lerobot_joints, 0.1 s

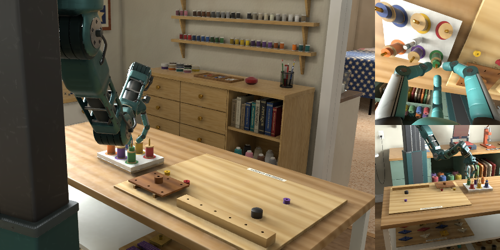R joints -14 34 88 25 -89 145, 570 165 953, 1 -1 -100, -57 -82 0, 26, tips 0 -21 152, 18 11 152, -19 11 152. Torso joints 706. Base. Camera -633 -582 1404, 88 39 -27, 42 -91 2
{"j1.pos": -13.7, "j2.pos": 33.9, "j3.pos": 87.6, "j4.pos": 24.5, "j5.pos": -89.2, "j6.pos": 145.4, "grip.pos": 18, "thumb_x.pos": 0.0, "thumb_y.pos": -21.4, "thumb_z.pos": 152.2, "index_x.pos": 18.4, "index_y.pos": 10.6, "index_z.pos": 152.1, "middle_x.pos": -18.6, "middle_y.pos": 10.8, "middle_z.pos": 151.9, "t1.pos": 706.2, "forward.pos": 0.0, "left.pos": 0.0, "turn_left.pos": 0.0}

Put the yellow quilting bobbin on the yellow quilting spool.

{"j1.pos": -9.9, "j2.pos": 35.7, "j3.pos": 87.7, "j4.pos": 31.1, "j5.pos": -95.8, "j6.pos": 137.9, "grip.pos": 21, "thumb_x.pos": 0.0, "thumb_y.pos": -24.3, "thumb_z.pos": 152.2, "index_x.pos": 20.3, "index_y.pos": 11.5, "index_z.pos": 152.1, "middle_x.pos": -19.8, "middle_y.pos": 11.3, "middle_z.pos": 151.9, "t1.pos": 706.1, "forward.pos": -0.1, "left.pos": 0.0, "turn_left.pos": 0.0}
